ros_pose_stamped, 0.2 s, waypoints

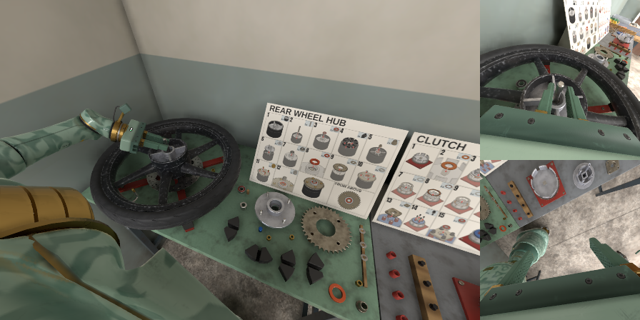R 313 -476 381, 1 0 -100, 0 -100 0, 110. L 383 542 162, 60 -64 -47, -73 -68 -1, 23. Base. Head 35 45. Camera 135 47 570, 58 41 -71, 57 -82 0
right_pose: {position: {x: 0.3135, y: -0.4762, z: 0.3809}, orientation: {x: -1.000, y: 0.000, z: -0.005, w: 0.002}}
right_gripper: {position: 0.1100}
left_pose: {position: {x: 0.3827, y: 0.5421, z: 0.1622}, orientation: {x: 0.785, y: -0.347, z: 0.472, w: 0.201}}
left_gripper: {position: 0.0232}
base: {forward: 0.0000, left: 0.0000, turn_left: 0.000}
head: {pan: 0.610, tilt: 0.785}

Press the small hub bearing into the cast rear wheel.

right_pose: {position: {x: 0.3136, y: -0.4763, z: 0.3808}, orientation: {x: -1.000, y: 0.000, z: -0.005, w: 0.002}}
left_pose: {position: {x: 0.3839, y: 0.5391, z: 0.1959}, orientation: {x: 0.789, y: -0.346, z: 0.467, w: 0.202}}
left_gripper: {position: 0.0391}
base: {forward: 0.0001, left: -0.0001, turn_left: 0.000}
head: {pan: 0.607, tilt: 0.786}
